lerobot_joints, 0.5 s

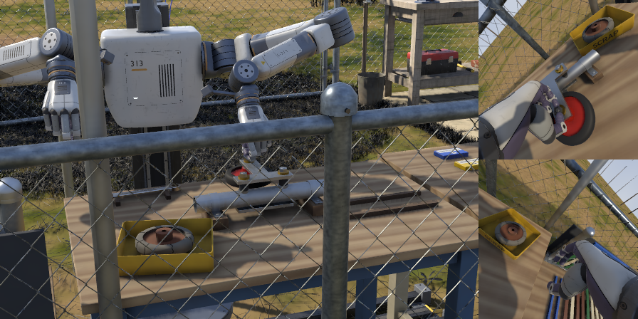R joints 99 47 -80 101 -111 82 -127, 609 -205 223, 0 0 -100, 100 0 0, 45, tips 15 17 124, 24 76 126, 6 77 125, -10 40 66, -21 39 59. L joints 124 57 -127 134 59 -67 89, 468 213 102, -1 1 -100, -100 -7 1, 4, tips 18 -32 106, 18 -60 108, 7 -43 68, -10 -40 60, -21 -40 54. Torso joints 594. Base. Camera 2090 -86 651, -94 16 -31, 17 98 -2
{"right_j1.pos": 98.7, "right_j2.pos": 47.4, "right_j3.pos": -80.4, "right_j4.pos": 100.9, "right_j5.pos": -110.9, "right_j6.pos": 82.4, "right_j7.pos": -126.6, "right_grip.pos": 47, "right_thumb_x.pos": 14.7, "right_thumb_y.pos": 16.8, "right_thumb_z.pos": 124.1, "right_index_x.pos": 23.7, "right_index_y.pos": 76.2, "right_index_z.pos": 125.6, "right_middle_x.pos": 6.2, "right_middle_y.pos": 76.7, "right_middle_z.pos": 124.9, "right_ring_x.pos": -9.8, "right_ring_y.pos": 40.0, "right_ring_z.pos": 65.9, "right_little_x.pos": -21.3, "right_little_y.pos": 38.8, "right_little_z.pos": 59.3, "left_j1.pos": 123.7, "left_j2.pos": 56.6, "left_j3.pos": -127.4, "left_j4.pos": 134.2, "left_j5.pos": 58.6, "left_j6.pos": -66.8, "left_j7.pos": 88.9, "left_grip.pos": 5, "left_thumb_x.pos": 17.9, "left_thumb_y.pos": -32.2, "left_thumb_z.pos": 106.3, "left_index_x.pos": 18.2, "left_index_y.pos": -60.2, "left_index_z.pos": 107.9, "left_middle_x.pos": 6.5, "left_middle_y.pos": -43.0, "left_middle_z.pos": 67.6, "left_ring_x.pos": -9.9, "left_ring_y.pos": -40.2, "left_ring_z.pos": 59.8, "left_little_x.pos": -21.2, "left_little_y.pos": -39.6, "left_little_z.pos": 54.4, "t1.pos": 593.9, "forward.pos": 0.0, "left.pos": 0.0, "turn_left.pos": 0.0}

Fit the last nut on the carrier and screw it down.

{"right_j1.pos": 98.7, "right_j2.pos": 47.4, "right_j3.pos": -80.4, "right_j4.pos": 100.9, "right_j5.pos": -111.0, "right_j6.pos": 82.4, "right_j7.pos": -126.5, "right_grip.pos": 46, "right_thumb_x.pos": 14.8, "right_thumb_y.pos": 16.9, "right_thumb_z.pos": 124.2, "right_index_x.pos": 23.7, "right_index_y.pos": 76.2, "right_index_z.pos": 125.6, "right_middle_x.pos": 6.3, "right_middle_y.pos": 76.6, "right_middle_z.pos": 124.9, "right_ring_x.pos": -9.8, "right_ring_y.pos": 40.1, "right_ring_z.pos": 65.2, "right_little_x.pos": -21.0, "right_little_y.pos": 38.9, "right_little_z.pos": 58.5, "left_j1.pos": 124.7, "left_j2.pos": 66.8, "left_j3.pos": -129.8, "left_j4.pos": 124.9, "left_j5.pos": 87.8, "left_j6.pos": -40.4, "left_j7.pos": 14.8, "left_grip.pos": 0, "left_thumb_x.pos": 18.0, "left_thumb_y.pos": -38.1, "left_thumb_z.pos": 103.2, "left_index_x.pos": 19.4, "left_index_y.pos": -53.4, "left_index_z.pos": 104.9, "left_middle_x.pos": 6.5, "left_middle_y.pos": -44.0, "left_middle_z.pos": 63.2, "left_ring_x.pos": -9.9, "left_ring_y.pos": -41.2, "left_ring_z.pos": 56.8, "left_little_x.pos": -21.5, "left_little_y.pos": -41.4, "left_little_z.pos": 50.6, "t1.pos": 594.2, "forward.pos": 0.0, "left.pos": 0.0, "turn_left.pos": 0.0}
